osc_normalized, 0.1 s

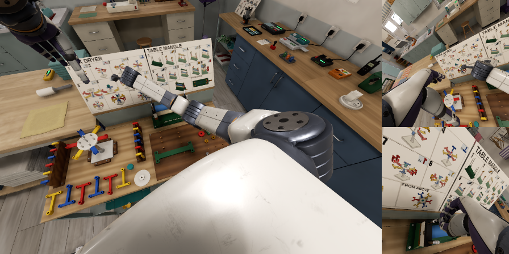R 706 -209 246, -1 -1 -100, 65 -76 0, 6, tips 15 38 124, 24 60 126, 6 57 125, -10 43 56, -22 42 51. L 564 -5 568, 0 0 -100, -100 0 0, 96, tips 15 12 123, 21 -106 124, 4 -106 125, -13 -107 122, -28 -104 102. Base. Head -39 57. Camera 105 -43 783, 42 -34 -84, -63 -78 0

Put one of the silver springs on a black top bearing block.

[0.008, -0.002, 0.003, 0.000, 0.000, 0.000, 1.00, 0.000, 0.000, 0.000, 0.000, 0.000, 0.000, 0.000, 0.000, 0.000, 0.000, 0.000, 0.000, 0.000, 0.000, 0.000, 0.000, 0.000, 0.000, 0.000, 0.000, 0.000, -1.00, 0.000, 0.000, 0.000, 0.000, 0.000, 0.000, 0.000, 0.000, 0.000, 0.000, 0.000, 0.000, 0.000, 0.000, 0.000, 0.000, 0.000, 0.000, 0.000, 0.000]
